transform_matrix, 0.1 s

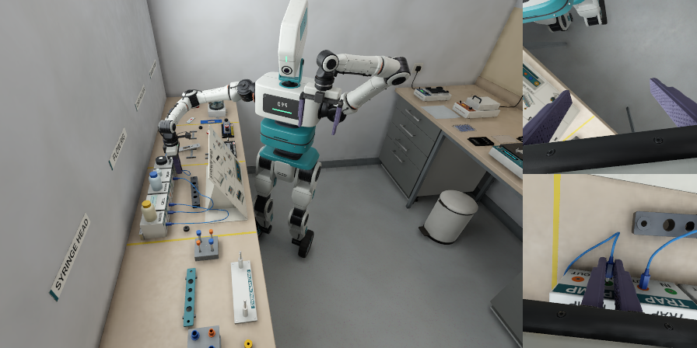R 438 -438 48, -3 5 -100, 83 56 0, 13. L 306 213 409, 0 0 -100, 0 100 0, 128. Base. Camera 1316 442 985, -70 -33 -63, -43 90 2
right matrix: -0.554 0.832 -0.031 0.438 0.830 0.555 0.045 -0.438 0.055 0.000 -0.999 0.048; gripper: 0.013
left matrix: -1.000 0.000 0.000 0.306 0.000 1.000 0.000 0.213 0.000 0.000 -1.000 0.409; gripper: 0.128
base: 0.000 0.000 0.000

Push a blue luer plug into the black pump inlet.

right matrix: -0.554 0.832 -0.029 0.441 0.831 0.555 0.044 -0.442 0.053 0.000 -0.999 0.048; gripper: 0.000
